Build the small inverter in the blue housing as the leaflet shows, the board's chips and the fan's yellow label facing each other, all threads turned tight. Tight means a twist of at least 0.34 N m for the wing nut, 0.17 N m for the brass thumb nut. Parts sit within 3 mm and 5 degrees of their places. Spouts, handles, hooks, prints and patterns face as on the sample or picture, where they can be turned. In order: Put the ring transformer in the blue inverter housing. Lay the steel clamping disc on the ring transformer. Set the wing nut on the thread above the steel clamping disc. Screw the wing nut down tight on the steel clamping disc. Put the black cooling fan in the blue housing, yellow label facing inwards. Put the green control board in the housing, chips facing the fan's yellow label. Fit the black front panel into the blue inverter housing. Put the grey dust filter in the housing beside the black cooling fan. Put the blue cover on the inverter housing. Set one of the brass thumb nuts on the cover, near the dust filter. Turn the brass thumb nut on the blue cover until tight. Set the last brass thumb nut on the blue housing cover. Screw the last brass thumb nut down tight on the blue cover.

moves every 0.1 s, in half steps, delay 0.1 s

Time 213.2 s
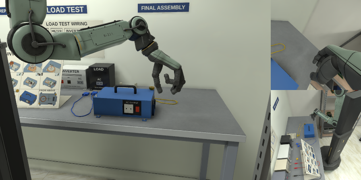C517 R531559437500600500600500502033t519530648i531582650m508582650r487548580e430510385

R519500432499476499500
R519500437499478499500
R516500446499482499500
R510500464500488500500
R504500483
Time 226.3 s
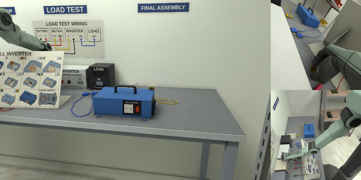C517 R377589536500600500544500410033t519530648i531582650m508582650r487548580e344491487

R500502500
Rt501501500m500498500
Rt501504500i500496500m500495500
hold
Rt500504500i500496500m500495500
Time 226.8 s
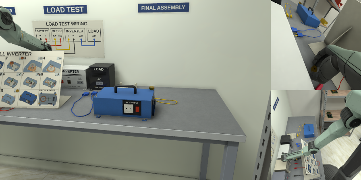C517 R377590536500600500544500410028t520533648i531580650m508579650r487548580e345491488

Rt500503500i500496500m500495500
Rt500503500i500496500m500495500
Rt500498500i500496500m500499500
Ri500496500
Ri500496500
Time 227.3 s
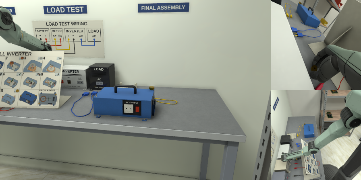C517 R377590536500600500544500410021t520534649i531574650m508574650r487548580e345491488

Ri500496500
Ri499500500m500499500
Rt500505499i499500499m500498499r500500499
Rt500507499i499499499m500497499r500500496
hold
